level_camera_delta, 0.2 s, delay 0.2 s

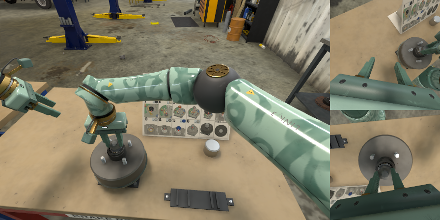R -173 437 316, 1 100 0, -100 1 -8, 32. L -380 346 391, 38 86 33, 64 1 -77, 56. Base. Head -12 42. Camera 1427, 0 67 74, 100 0 0

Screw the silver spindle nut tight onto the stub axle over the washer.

R502501500501594499488 L500500500 B500500500 E500500
